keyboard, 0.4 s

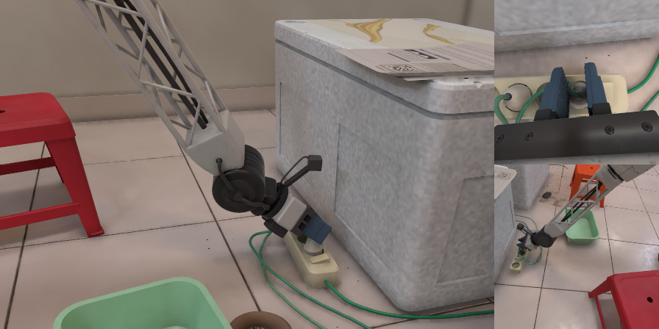R 143 470 794, 79 60 10, 27 -18 -95, 21. Camera 548, 1 39 92, 100 -2 0

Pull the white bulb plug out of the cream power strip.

> z15
